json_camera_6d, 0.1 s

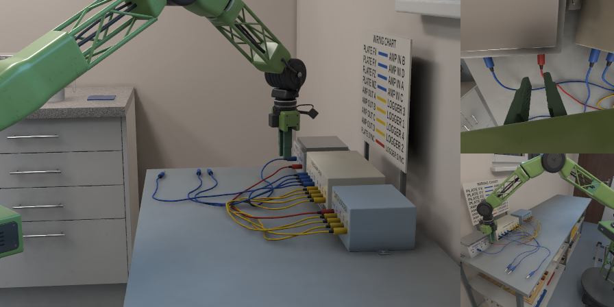R 157 12 2088, 1 97 22, 27 21 -94, 24. Base. Camera 538, -1 -98 -22
{"arm": {"position": [0.157, 0.012, 2.088], "rotation": [0.963, -0.072, 0.260, 0.270, 0.211, -0.940], "gripper": 0.024}, "base": [0.000, 0.000, 0.000]}

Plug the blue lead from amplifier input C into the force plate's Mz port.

{"arm": {"position": [0.119, 0.002, 2.097], "rotation": [0.865, -0.122, 0.487, 0.502, 0.186, -0.844], "gripper": 0.024}, "base": [0.000, 0.000, 0.000]}
